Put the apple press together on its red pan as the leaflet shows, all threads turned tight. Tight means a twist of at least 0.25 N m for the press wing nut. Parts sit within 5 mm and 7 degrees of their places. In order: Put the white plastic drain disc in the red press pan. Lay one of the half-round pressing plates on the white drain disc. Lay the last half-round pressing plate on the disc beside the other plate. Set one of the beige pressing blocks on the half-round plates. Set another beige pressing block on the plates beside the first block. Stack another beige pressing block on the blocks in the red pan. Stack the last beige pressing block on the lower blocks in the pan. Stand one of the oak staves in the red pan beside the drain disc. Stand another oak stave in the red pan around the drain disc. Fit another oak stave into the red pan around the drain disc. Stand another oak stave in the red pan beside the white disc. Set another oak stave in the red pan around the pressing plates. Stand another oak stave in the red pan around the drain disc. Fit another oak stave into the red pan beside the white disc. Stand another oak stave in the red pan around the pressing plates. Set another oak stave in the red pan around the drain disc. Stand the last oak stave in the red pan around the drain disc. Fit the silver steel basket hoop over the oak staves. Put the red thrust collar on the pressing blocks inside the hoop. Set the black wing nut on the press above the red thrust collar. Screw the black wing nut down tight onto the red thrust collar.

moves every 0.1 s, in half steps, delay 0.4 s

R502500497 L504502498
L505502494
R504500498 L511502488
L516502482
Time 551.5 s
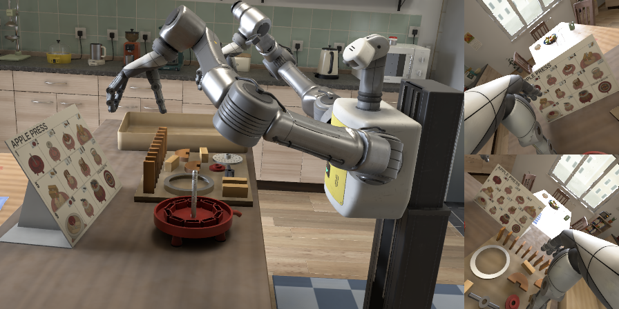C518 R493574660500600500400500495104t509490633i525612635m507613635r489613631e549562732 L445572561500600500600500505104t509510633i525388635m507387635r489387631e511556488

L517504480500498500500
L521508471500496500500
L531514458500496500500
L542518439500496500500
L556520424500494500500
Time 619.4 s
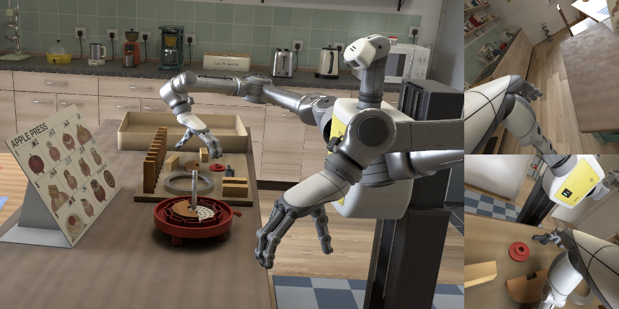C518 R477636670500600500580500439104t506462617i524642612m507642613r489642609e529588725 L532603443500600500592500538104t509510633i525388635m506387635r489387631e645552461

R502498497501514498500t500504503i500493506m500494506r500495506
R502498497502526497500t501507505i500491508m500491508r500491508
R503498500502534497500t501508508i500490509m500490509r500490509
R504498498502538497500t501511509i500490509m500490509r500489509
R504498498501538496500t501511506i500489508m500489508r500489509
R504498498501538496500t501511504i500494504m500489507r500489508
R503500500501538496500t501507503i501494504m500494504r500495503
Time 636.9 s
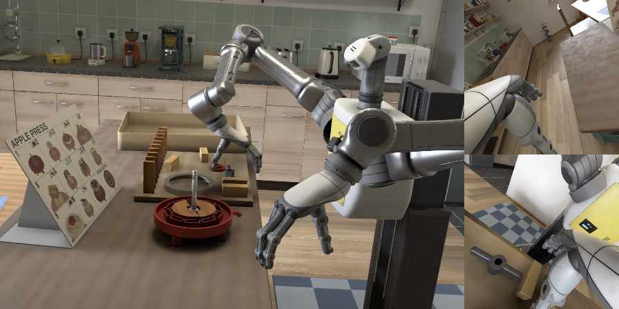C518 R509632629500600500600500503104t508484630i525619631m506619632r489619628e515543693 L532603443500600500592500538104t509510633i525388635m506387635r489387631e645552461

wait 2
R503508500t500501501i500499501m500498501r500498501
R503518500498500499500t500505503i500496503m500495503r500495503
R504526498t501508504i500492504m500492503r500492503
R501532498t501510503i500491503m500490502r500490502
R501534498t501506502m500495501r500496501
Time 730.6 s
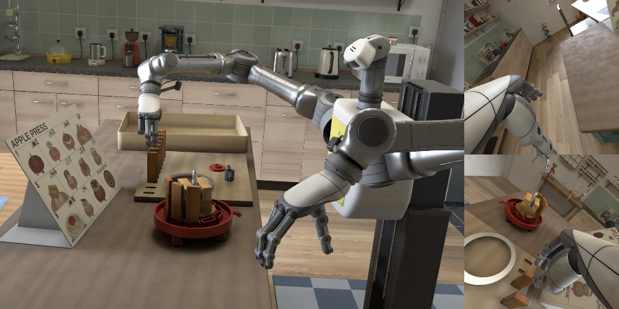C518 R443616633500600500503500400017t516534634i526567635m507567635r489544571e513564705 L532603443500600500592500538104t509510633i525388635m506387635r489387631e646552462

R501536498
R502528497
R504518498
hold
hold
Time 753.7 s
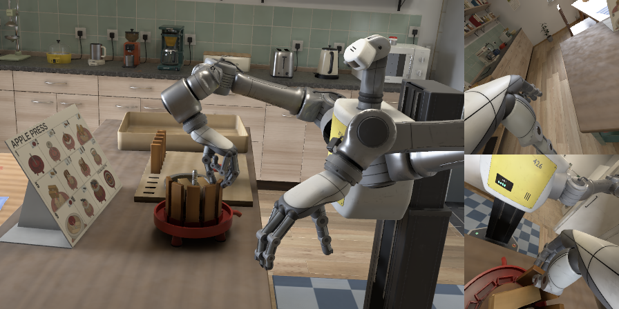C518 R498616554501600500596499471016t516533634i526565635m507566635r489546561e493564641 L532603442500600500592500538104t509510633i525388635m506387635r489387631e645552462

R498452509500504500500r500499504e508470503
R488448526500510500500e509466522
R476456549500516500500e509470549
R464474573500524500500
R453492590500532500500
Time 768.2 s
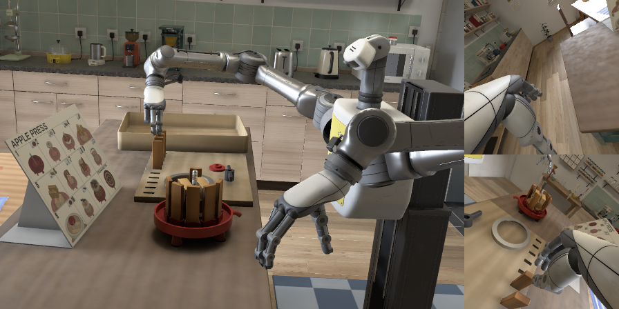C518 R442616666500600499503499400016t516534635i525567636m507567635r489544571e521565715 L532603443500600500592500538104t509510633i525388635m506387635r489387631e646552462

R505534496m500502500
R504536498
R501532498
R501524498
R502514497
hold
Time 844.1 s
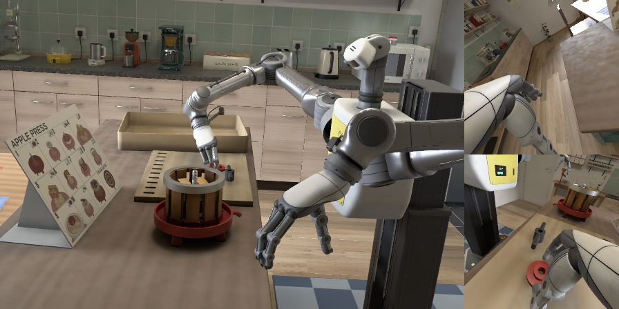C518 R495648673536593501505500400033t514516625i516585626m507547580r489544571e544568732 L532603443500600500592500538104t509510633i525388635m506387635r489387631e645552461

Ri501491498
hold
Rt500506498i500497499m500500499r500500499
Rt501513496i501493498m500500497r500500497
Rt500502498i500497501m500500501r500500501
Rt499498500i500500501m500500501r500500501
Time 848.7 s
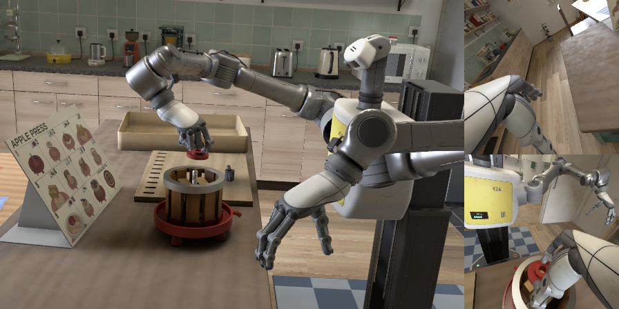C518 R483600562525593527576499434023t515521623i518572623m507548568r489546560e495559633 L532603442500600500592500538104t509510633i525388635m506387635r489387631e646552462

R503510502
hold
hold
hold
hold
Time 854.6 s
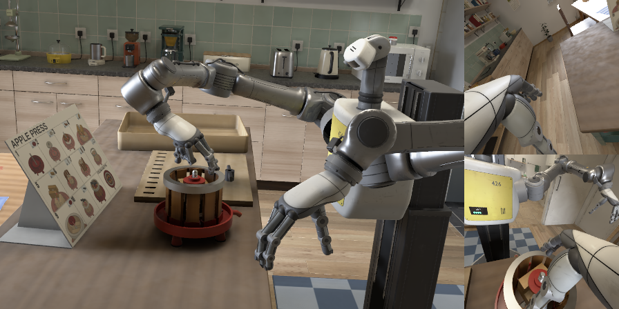C518 R482606562525593527577497437095t509493634i526606636m507604635r489543571e494563635 L532603442500600500592500538104t509510633i525388635m506387635r489387631e646552462

R530528604490474507500t502510500i500489500m500489500e504504602
R532534611488472506500t502511500i500490500m500495500e509510606
R532536611488472506500t502510500i500496500m500495500e513516604
R534536612489472504500t501503500i500496500m500496500e518520603
R534534612489470504500t500503500e525518601
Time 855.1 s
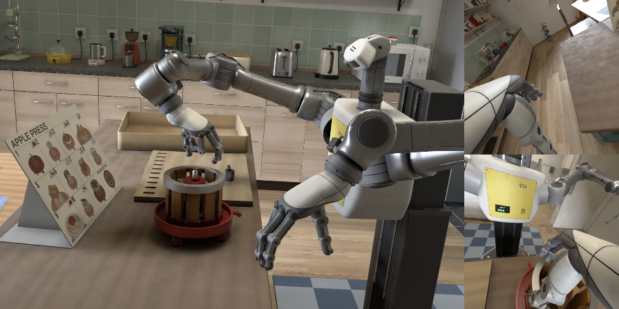C518 R487607581515596524587498451062t512510634i526589636m507588635r489543571e494561656 L532603443500600500592500538104t509510633i525388635m506387635r489387631e646552462

R532534611489470504500t500502500i500497500e532520601
R532536611488472503500t501510499i500494499m500496499r500501498e536524596
R532536611489472502500t500501500i500500499m500501500r500501500e543524597
R532536611489472502500i500501500m500501500r500500501e549520591
R532536611487470500500e556520589
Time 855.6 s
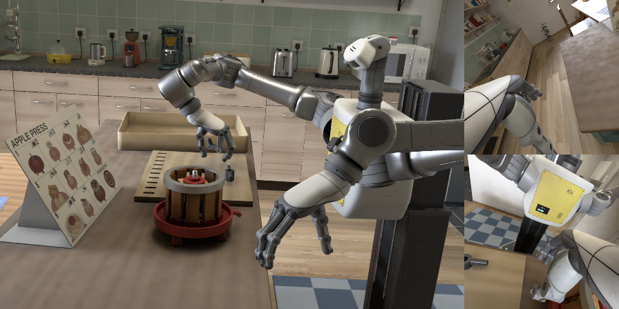C518 R495616610505599515597499475047t513518634i526582636m507582635r489543571e500566684 L532603443500600500592500538104t509510633i525388635m506387635r489387631e646552462

R530534604487472500500t500499500
R525532593490478500500
R521532573494484501500
R516532549498490499500
R510532527
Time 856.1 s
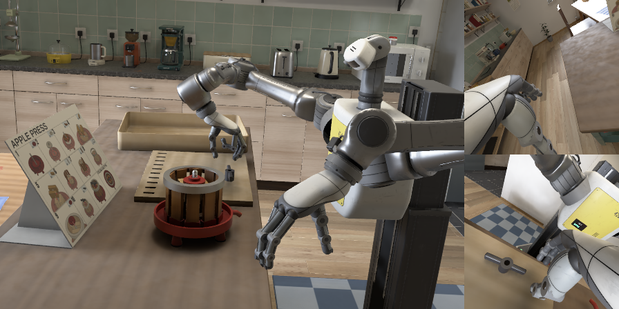C518 R502625637500600503600500500045t514520634i526581635m507581635r489543572e514572709 L532603443500600500592500538104t509510633i525388635m506387635r489387631e645552462

R504526511
R502518501
hold
hold
hold
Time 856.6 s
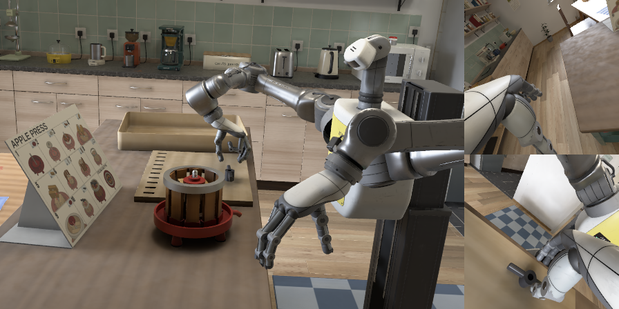C518 R506632649500600500600500508045t514520634i526581635m507581635r489543572e521576718 L532603443500600500592500538104t509510633i525388635m506387635r489387631e645552461

hold
hold
R501502496
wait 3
R502508497499498502500
R502516497
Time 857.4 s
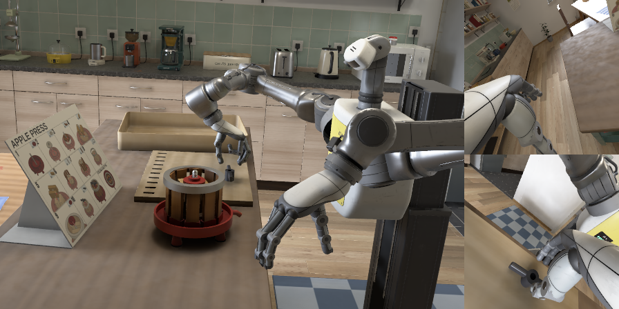C518 R505633649500600500600500508045t514520634i526581635m507581635r489543572e521577717 L532603443500600500592500538104t509510633i525388635m506387635r489387631e645552462

R501524498
R501530498e495506496
R501532498
R503530500
R503524500
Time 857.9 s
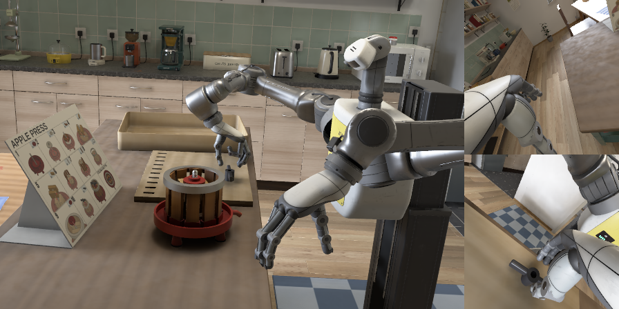C518 R505636649500600500600500509045t514520634i526581635m507581635r489543572e521578717 L532603443500600500592500538104t509510633i525388635m506387635r489387631e645552462

R502518497
R502510497
hold
hold
hold
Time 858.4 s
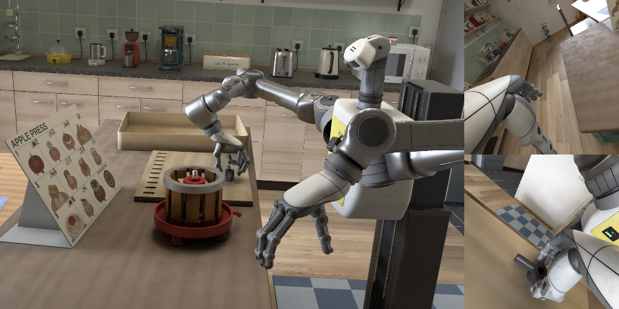C518 R505643649500600500600500509045t514520634i526581635m507581635r489543572e520581717 L532603443500600500592500538104t509510633i525388635m506387635r489387631e645552462

Rt500503500i500496500m500497500
Rt501505500i500495500m500495500
Ri500495500
Rt501504500i500495500m500495500
Rt501503500i500495500m500495500
Rt500503500i500495500m500495500
Rt501503500i500495500m500495500
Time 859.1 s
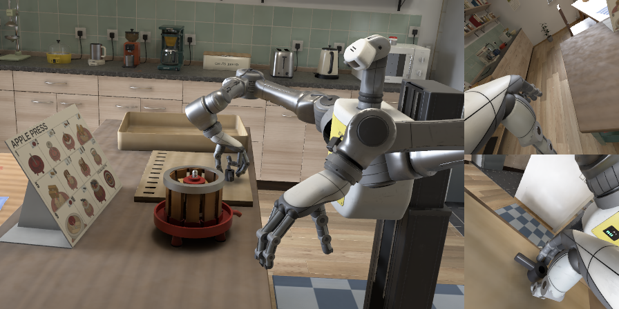C518 R505643649500600500600500509038t514523634i526577635m507578635r489543572e520581717 L532603443500600500592500538104t509510633i525388635m506387635r489387631e645552462

Rt501503500i500495500m500495500
Rt501504500i500499500m499500500
Rt500505499i499497499m500498499r500500499
Rt501514496i499493497m500494497r500500497
Rt502522493i498488496m500489496
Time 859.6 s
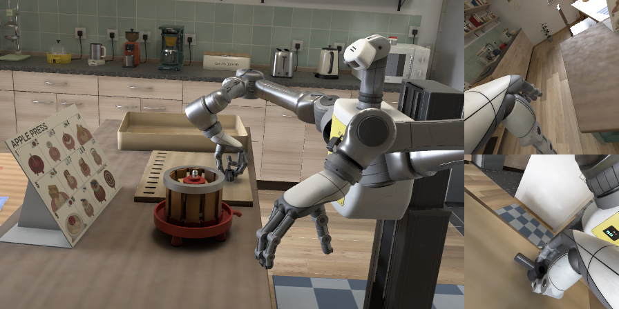C518 R505643649500600500600500509026t515528634i526570636m507570636r489543572e520581717 L532603443500600500592500538104t509510633i525388635m506387635r489387631e645552462

Rt502522493i498487496m499489496r500500497
Rt502522493i498487496m499489496r500500497
R503494500t501519495i499488497m500491497r500500497
R501482498t501515496i499490498m500493498r500500497
R500464493t501517495m500493497r500501497
R499446484t501516496i498491497m500493497r500501497
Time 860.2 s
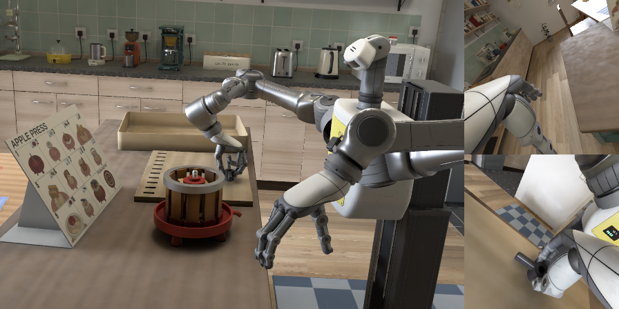C518 R505643649500600500600500509023t515530634i525569635m506569635r489544568e520581717 L532603443500600500592500538104t509510633i525388635m506387635r489387631e645552462

R494438468502502501500t501517496i498490497r500501497
R489444444502506501500t501519494i498489496m500491496
R483450425500506500500t501522493i498488496r500501498
R480448413500508500500t502523493i498487496m499490496e448470432
R477446406500508500500t501523493r500502499e449466425
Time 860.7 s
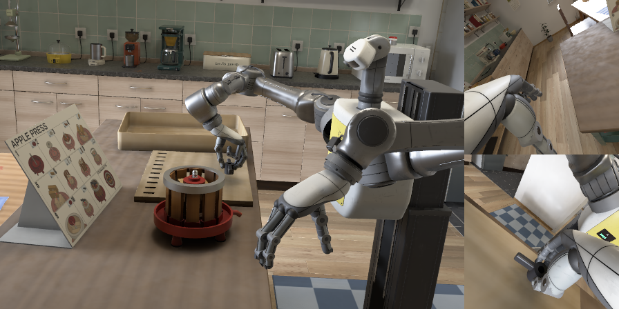C518 R505633646499600500600501508023t515529634i526569636m507569635r489545562e519577715 L532603443500600500592500538104t509510633i525388635m506387635r489387631e645552462

R478446402500508500500t501523493e450472420
R477450401498508499500t501523493e453478418
R477450401497508500500t501523493e457476413
R477452401499510502500t501523493e464470411
R478450399499510502500t501523493e468470409
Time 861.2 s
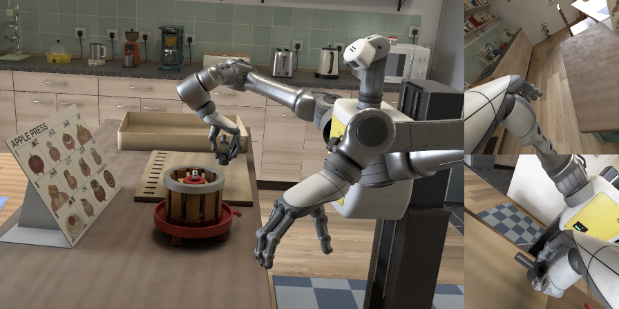C518 R499620624500600501600500501022t515530634i526569636m506569635r489547560e506570698 L532603443500600500592500538104t509510633i525388635m506387635r489387631e645552462

R478450399499508502500t501523493e473472405
R475448399499508502500t501522493e478470402
R477450401499508502500t501522493e484472401
R477450401499508502500t501522493e489472397
R477452403499508502500t501523493e495474396
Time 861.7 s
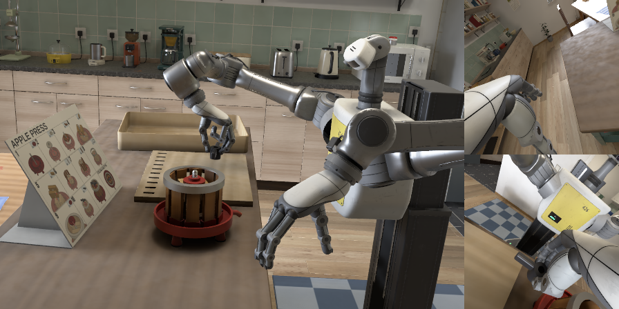C518 R492607599500600500600500494022t515530634i526569636m506569635r489547560e497564675 L532603443500600500592500538104t509510633i525388635m506387635r489387631e646552462

R477454406499508502500t501523493e500474396
R479464415499508502500t500522493e504480404
R482482427499506502500t500523492e508488419
R486504442499506502500t500523492
R489526457t500522492
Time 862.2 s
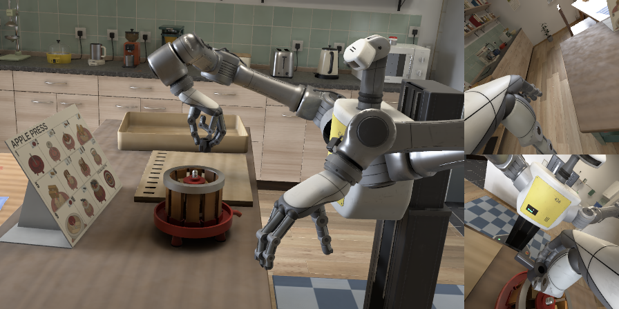C518 R486594573501600500599500487022t515530634i526569636m506569635r489547560e495557649 L532603443500600500592500538104t509510633i525388635m507387635r489387631e646552462

R493536475t500522493
R497534490t500522493
R501528498t500522493
R502526501t500522493
R502520501t500522493
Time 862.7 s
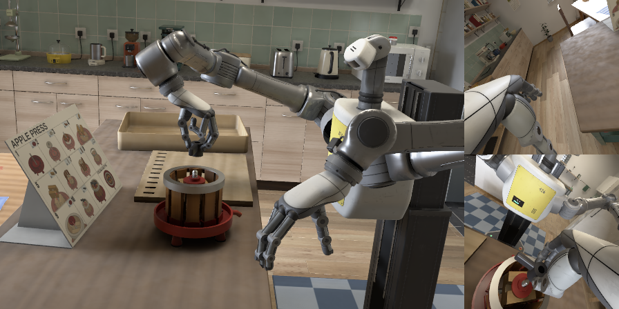C518 R482596559501600501599500483022t515530634i526569636m506569635r489547560e495558634 L532603442500600500592500538104t509510633i525388635m506387635r489387631e646552462

Rt500522493
Rt500522493
Rt500522493
Rt499522493
Rt499522493
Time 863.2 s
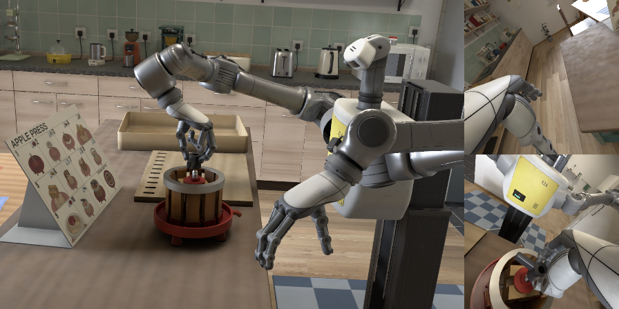C518 R482602558500600500599500483022t515530634i526569636m506569635r489547560e494562635 L532603442500600500592500538104t509510633i525388635m506387635r489387631e646552462

Rt499522493
R505500504t499522493
Rt499522493
Rt499522493
Rt499522493
Rt499522493
Rt499522493m500491496
R503504502499500502500t499522493i498486495
R503508502t499522493e502496501
R502508501t499522493
R502508501t499522493
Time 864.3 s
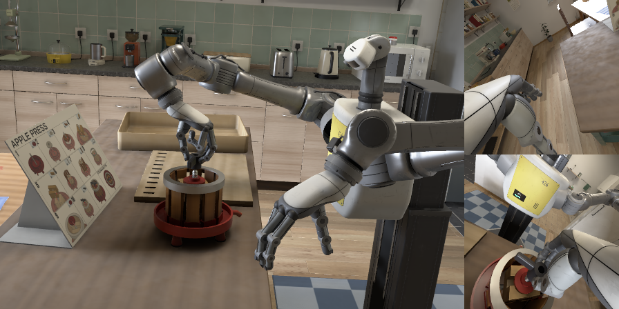C518 R482602559500600500599500483022t515530634i526569636m506569635r489547560e494562635 L532603442500600500592500538104t509510633i525388635m506387635r489387631e646552462

R502510501t498522493
R502508501499504502500t498522493
R502504501499518502500t498522493
R502502501500532500500t498522493
R502502501500538500500t498522493
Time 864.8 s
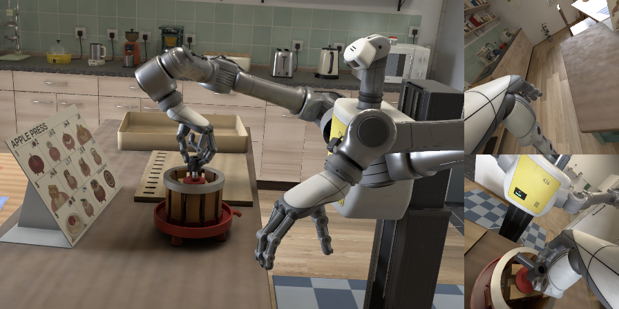C518 R482604559500600500599500483022t515530634i526569635m506569635r489547560e494562636 L532603442500600500592500538104t509510633i525388635m506387635r489387631e646552462

R502500501500540500500t498522493e503486537
R502502501500542500500t498522493
R502502501500542500500t498522493
R502500501499540502500t498522493m500491497e507482540
R502500501499540502500t498522493
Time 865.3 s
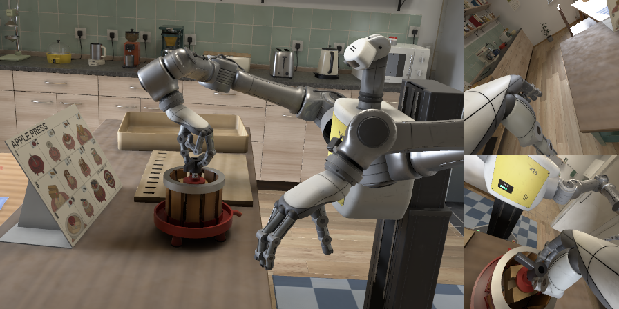C518 R482604559499600500591501459022t515530634i526569635m507569635r489547560e493561643 L532603442500600500592500538104t509510633i525388635m506387635r489387631e645552462

R502502501499542502500t498522493
R502502501498542499500t498522493e511478536
R502500501498542499500t498522493
R502500501500538500500t498522493
R504496501499524502500t498522493
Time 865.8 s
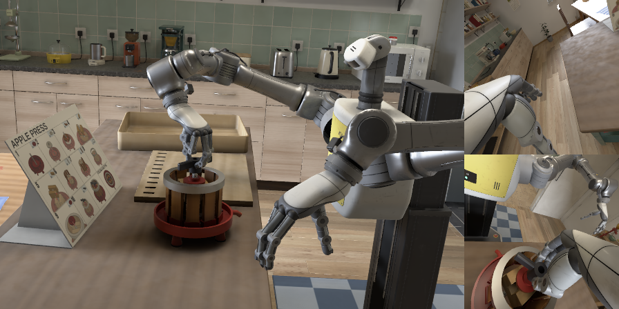C518 R482605559499600501570501429022t515530634i526569635m507569635r489547560e495557654 L532603442500600500592500538104t509510633i525388635m506387635r489387631e645552462

R504494501499510502500t498522493
R503494500t498522493
Rt498523493
Rt498522493
Rt498523493
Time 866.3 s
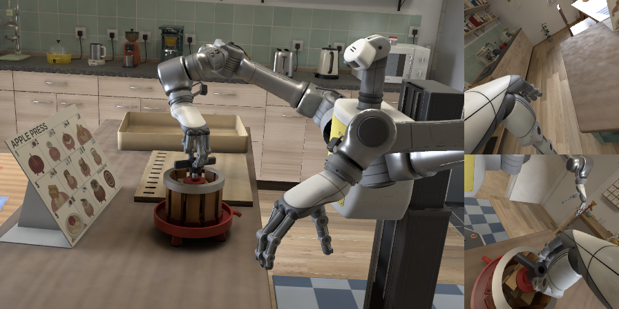C518 R482604559499600500550501413023t515530634i526569635m507569635r489547560e498552660 L532603442500600500592500538104t509510633i525388635m506387635r489387631e645552462

Rt498517495i498490497m500493497
Rt499506499i499497499m500498499
Rt500499500i500501500m500501500
hold
R503500502i500501500m500501500
Rt500500499m500501500
Rt500498500i500503500m500503500
Rt499494500i500507500m500508500r500499503
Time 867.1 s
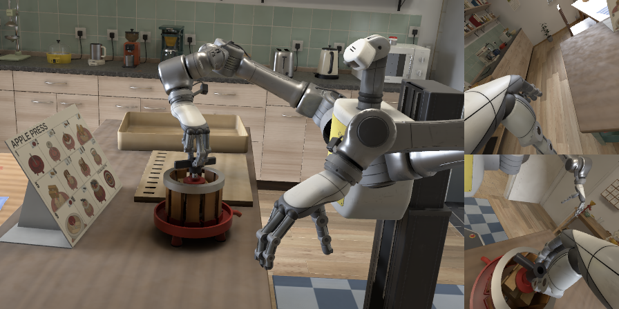C518 R482603559499600500550501413026t515528634i526570636m507570635r489547560e498551660 L532603443500600500592500538104t509510633i525388635m506387635r489387631e646552462

Rt499492500i500509500m500510500r500497506
Rt499495500m500507500r500497507
Rr500498507
hold
R503500500r500500503
R503490500
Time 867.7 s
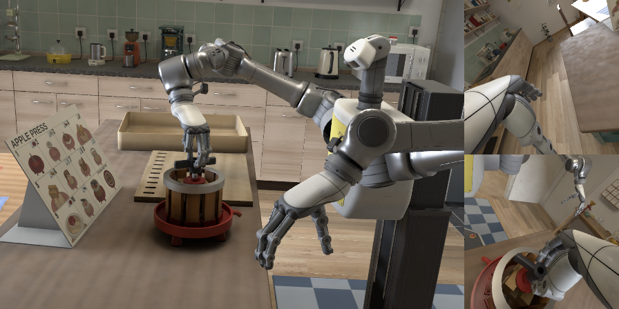C518 R482604559499600500550501413042t514521634i526579636m507580636r489545565e498552660 L532603443500600500592500538104t509510633i525388635m506387635r489387631e646552462

R504480498
R508476493
R515478484e505482484
R526486472e503484475
R532494464500500497500i499500500e503488470
